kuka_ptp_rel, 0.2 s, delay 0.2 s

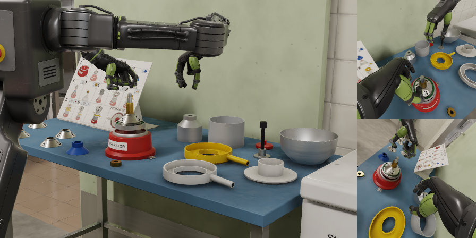R joints 80 70 -76 82 115 -70 -53, 496 -380 238, -1 0 -100, 50 87 0, 38, tips 15 20 124, 24 74 125, 6 73 125, -10 40 66, -21 39 59. L joints 85 11 -94 91 69 -42 64, 454 -174 212, -26 -39 -88, -83 55 0, 27, tips 17 -18 107, 16 -76 107, 6 -43 74, -10 -41 64, -21 -39 59. Torso joints 437. Base. Camera -1216 -840 524, 94 27 -22, 28 -96 1

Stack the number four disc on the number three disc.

R: PTP_REL {A1 0.12, A2 0.05, A3 0.07, A4 -0.13, A5 0.10, A6 -0.23, A7 -0.08}
R: GRIP(38.3)
L: PTP_REL {A1 -1.14, A2 8.08, A3 -1.22, A4 5.40, A5 -6.47, A6 -0.39, A7 7.15}
L: GRIP(26.7)
L: SET_ring({ring_x 0.0, ring_y 1.3, ring_z 0.9})
SET_torso({t1 -1.6})
